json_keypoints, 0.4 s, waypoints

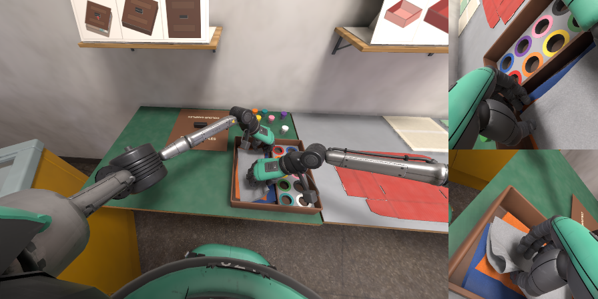R 380 -78 49, 10 1 -99, -4 100 1, 23, tips 15 28 124, 21 66 125, 4 65 125, -13 65 122, -28 67 109. L 544 -84 47, 16 3 -99, -6 100 2, 21, tips 15 -29 124, 21 -66 125, 4 -65 125, -12 -65 122, -28 -66 109. Base. Head 8 46. Camera 120 11 560, 62 10 -78, 14 -99 -1
{"right": {"points": [367.2, -78.8, 168.6, 380.5, -99.1, 49.1, 378.6, -56.1, 49.3], "thumb": [14.8, 27.7, 124.1], "index": [20.8, 66.4, 125.3], "middle": [3.9, 65.2, 125.5], "ring": [-12.7, 64.9, 121.9], "little": [-28.0, 66.6, 109.4]}, "left": {"points": [524.7, -86.6, 165.4, 542.3, -62.9, 47.3, 544.7, -104.2, 46.6], "thumb": [14.8, -28.7, 124.3], "index": [21.2, -65.5, 125.2], "middle": [3.8, -64.6, 125.1], "ring": [-12.4, -65.3, 121.9], "little": [-27.7, -65.9, 109.2]}, "base": [0.0, 0.0, 0.000], "head": [0.140, 0.803]}

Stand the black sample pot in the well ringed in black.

{"right": {"points": [368.1, -90.8, 172.2, 381.4, -111.2, 52.7, 379.5, -68.1, 53.0], "thumb": [15.0, 27.3, 124.0], "index": [20.7, 66.0, 124.9], "middle": [3.8, 65.3, 125.0], "ring": [-12.2, 66.3, 121.8], "little": [-28.1, 66.9, 109.4]}, "left": {"points": [522.6, -94.7, 173.8, 541.6, -70.3, 55.9, 544.1, -113.4, 55.2], "thumb": [14.7, -27.6, 124.6], "index": [20.5, -65.7, 125.6], "middle": [3.9, -66.0, 125.1], "ring": [-12.1, -65.3, 121.6], "little": [-27.5, -67.2, 109.1]}, "base": [0.1, 0.7, 0.000], "head": [0.141, 0.803]}
